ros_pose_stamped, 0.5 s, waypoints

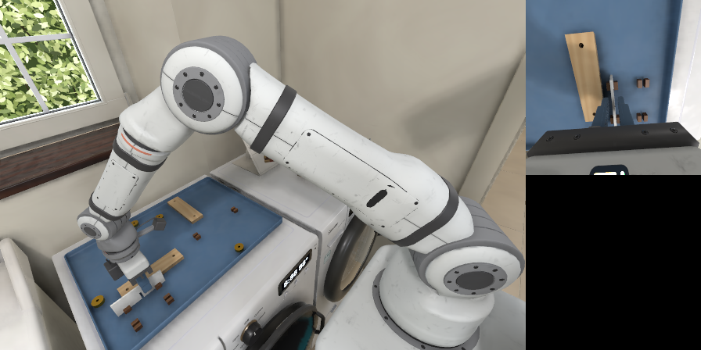R 564 333 893, -1 0 -100, -100 -4 1, 16. Base. Camera 78 351 1424, 61 -57 -54, -71 -70 -7
pose: {position: {x: 0.5640, y: 0.3334, z: 0.8932}, orientation: {x: 0.719, y: -0.695, z: -0.002, w: 0.004}}
gripper: {position: 0.0160}
base: {forward: 0.0000, left: 0.0000, turn_left: 0.000}

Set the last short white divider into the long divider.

pose: {position: {x: 0.5633, y: 0.3337, z: 0.8933}, orientation: {x: 0.719, y: -0.695, z: -0.002, w: 0.004}}
gripper: {position: 0.0000}
base: {forward: -0.0001, left: 0.0000, turn_left: 0.000}
